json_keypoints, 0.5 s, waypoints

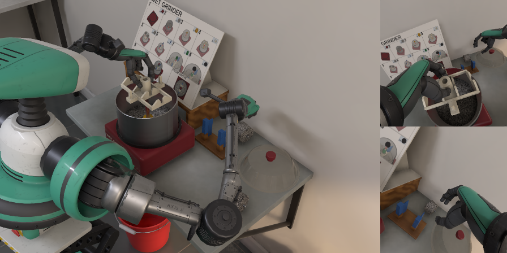R 628 -264 184, 24 22 -95, 97 2 25, 43, tips 15 18 124, 23 76 126, 7 75 125, -10 40 66, -22 39 60. L 485 10 295, 2 -35 -93, -99 12 -6, 26, tips 15 -24 124, 24 -64 125, 6 -64 125, -10 -43 56, -22 -42 50. Base. Camera -284 -747 1050, 60 45 -67, 60 -80 0
{"right": {"points": [600.0, -289.6, 297.9, 598.0, -264.0, 176.5, 658.6, -263.0, 191.9], "thumb": [15.3, 17.9, 124.3], "index": [23.4, 75.6, 125.8], "middle": [6.8, 75.3, 125.3], "ring": [-10.2, 40.2, 65.8], "little": [-21.6, 38.7, 59.6]}, "left": {"points": [483.4, 52.4, 407.1, 462.8, 12.6, 293.5, 507.9, 7.1, 296.4], "thumb": [15.1, -23.6, 124.3], "index": [24.0, -64.0, 125.3], "middle": [6.4, -64.2, 125.1], "ring": [-9.8, -42.7, 55.7], "little": [-21.8, -41.6, 50.4]}, "base": [0.0, 0.0, 0.000]}

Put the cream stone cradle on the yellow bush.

{"right": {"points": [599.8, -289.4, 298.1, 597.8, -263.9, 176.7, 658.6, -262.9, 192.1], "thumb": [15.2, 17.5, 124.3], "index": [23.4, 75.7, 125.9], "ring": [-10.3, 40.2, 65.8], "little": [-21.4, 38.6, 59.6]}, "left": {"points": [484.0, 52.4, 355.5, 470.7, 11.7, 242.3, 501.2, 8.0, 244.2], "thumb": [18.1, -45.6, 118.2], "index": [22.4, -53.3, 121.4], "middle": [5.9, -55.1, 121.6], "ring": [-10.2, -42.4, 56.0], "little": [-21.4, -41.3, 50.6]}, "base": [0.0, -0.1, 0.000]}
